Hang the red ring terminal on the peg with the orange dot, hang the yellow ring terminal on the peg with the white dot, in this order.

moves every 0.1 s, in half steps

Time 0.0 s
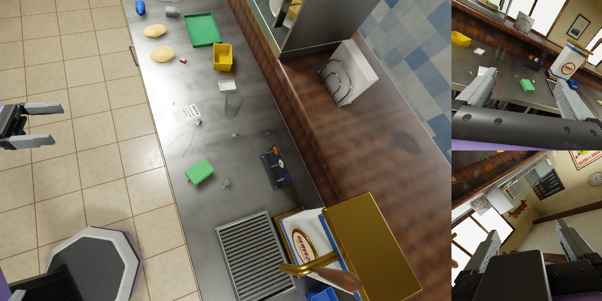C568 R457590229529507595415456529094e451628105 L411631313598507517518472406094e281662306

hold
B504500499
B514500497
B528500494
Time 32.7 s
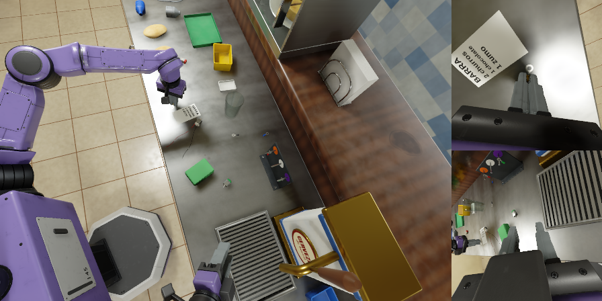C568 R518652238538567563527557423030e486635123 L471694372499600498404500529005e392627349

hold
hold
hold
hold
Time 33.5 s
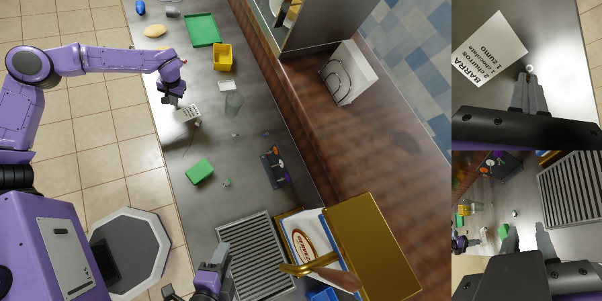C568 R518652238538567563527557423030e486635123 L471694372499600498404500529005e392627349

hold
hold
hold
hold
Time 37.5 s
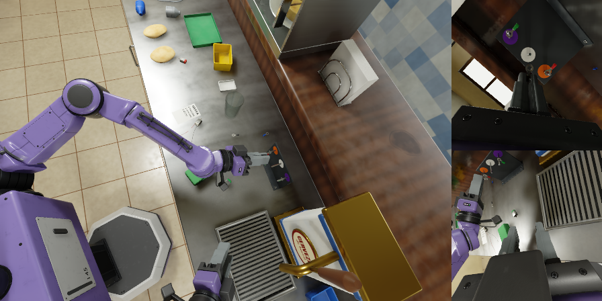C568 R518652238538567563527557423030e486635123 L553661304596524516473556578005e426631330

L526526488
L524518494
L519510498
L512504501500502500500
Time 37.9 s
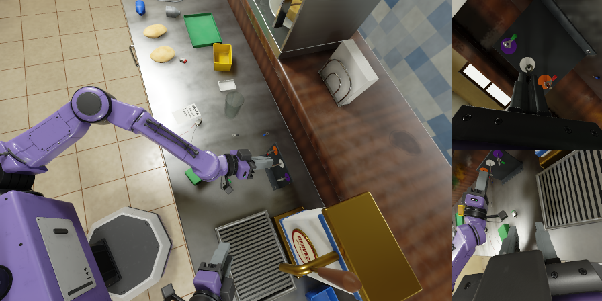C568 R518652238538567563527557423030e486635123 L557665303596523517473556578005e430634328

hold
hold
hold
L500498502498500500500
L501498502
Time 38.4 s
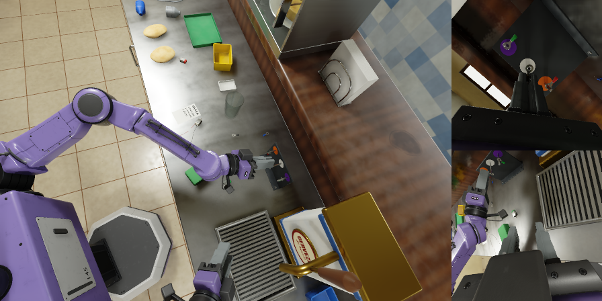C568 R518652238538567563527557423030e486635123 L558665303596523516474556578005e430635327

L503498503
L503500503
L506500501
L506500501
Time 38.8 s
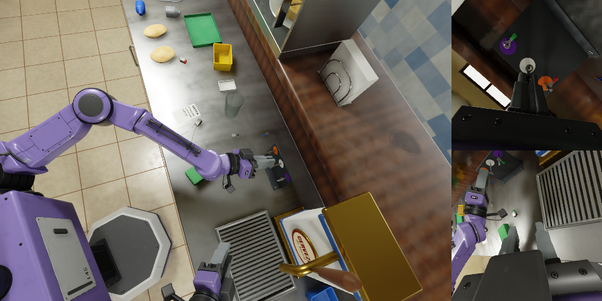C568 R518652238538567563527557423030e486635123 L559665304596523515474557578005e430635327

L508500502
L507500504
hold
hold
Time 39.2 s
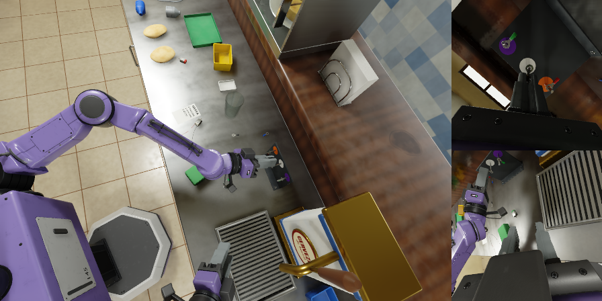C568 R518652238538567563527557423030e486635123 L560665304596523516474557578005e431635326

hold
L506498501
L512498503
L517498504
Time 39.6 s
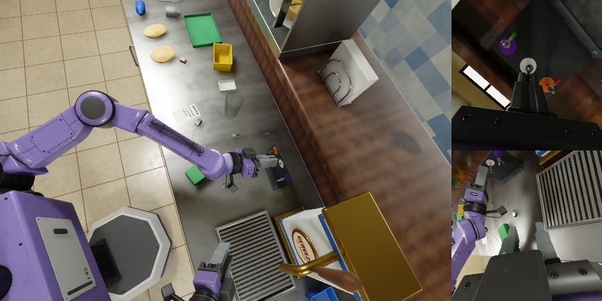C568 R518652238538567563527557423030e486635123 L561665304596523515474557578005e432635326

L517500506501500502500
L511500505
hold
L502498500
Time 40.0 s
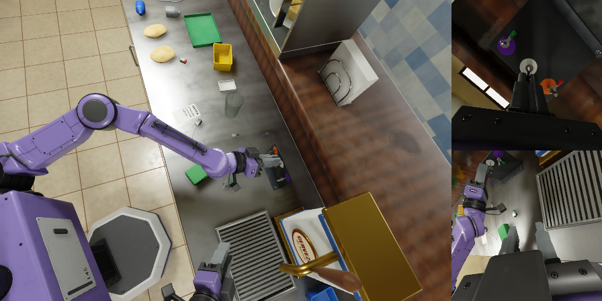C568 R518652238538567563527557423030e486635123 L563665305596524516473556578005e433636324

hold
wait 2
L500500500500500500521
hold
hold
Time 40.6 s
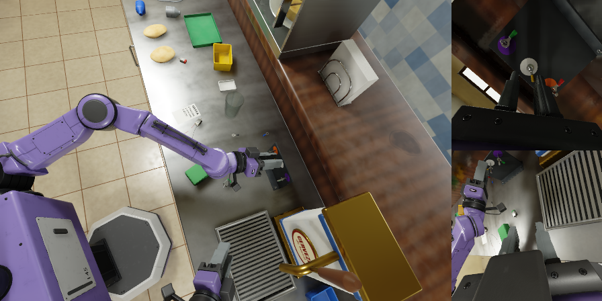C568 R518652238538567563527557423030e486635123 L563665305596524516473556578026e433635324

hold
L495494503
L490486508
L479474511498500500508
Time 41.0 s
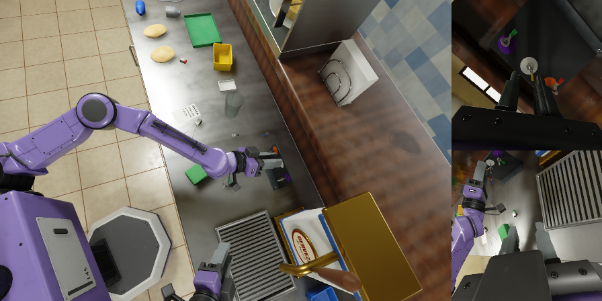C568 R518652238538567563527557423030e486635123 L563664305596524516473556578026e432635324

L467468510e470484530
L449460508500500500518e458476539
L429448503e442460544
L416442500500500498514
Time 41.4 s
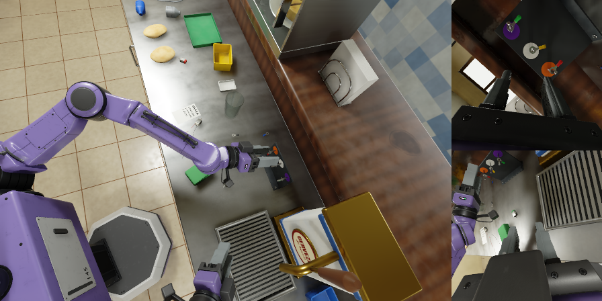C568 R518652238538567563527557423030e486635123 L555658307596524516473557578051e426631330

L412440497
L423450496500500500506
L441462498
L463476499
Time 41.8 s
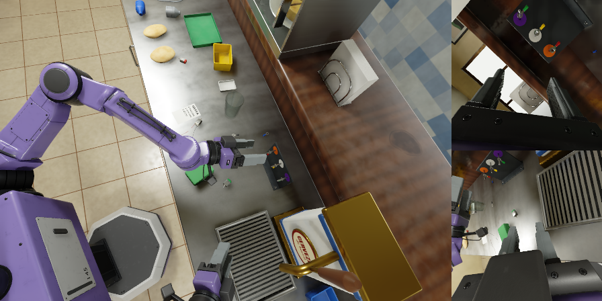C568 R518652238538567563527557423030e486636123 L542649307596523515474557578071e415623336

L482488500
hold
hold
hold
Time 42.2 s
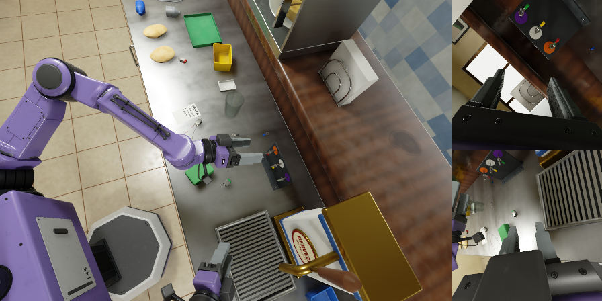C568 R518652238538567563527557423030e486635123 L540647306596524515473557578071e413622337

hold
hold
hold
hold
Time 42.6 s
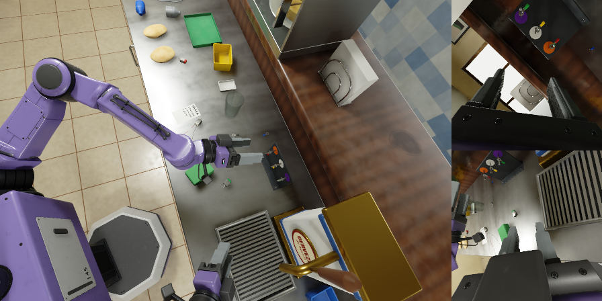C568 R518652238538567563527557423030e486635123 L540647307596524516473557578071e413622337

hold
hold
hold
hold
